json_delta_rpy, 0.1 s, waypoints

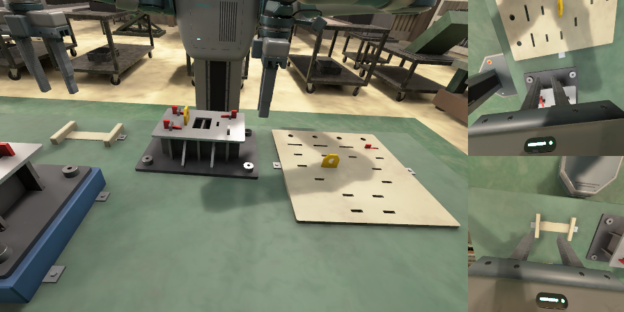R 508 -378 134, 0 0 -100, 4 100 0, 60. L 545 142 120, -1 -1 -100, 100 -3 -1, 28. Camera 1072 50 358, -80 4 -60, 1 100 6

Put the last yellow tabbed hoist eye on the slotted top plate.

{"right": {"position": {"x": 0.0, "y": -0.6, "z": -0.3}, "rotation": {"roll": 0.4, "pitch": -0.1, "yaw": -0.1}}, "left": {"position": {"x": 45.2, "y": 112.3, "z": -19.1}, "rotation": {"roll": 0.5, "pitch": -0.1, "yaw": -0.5}}}
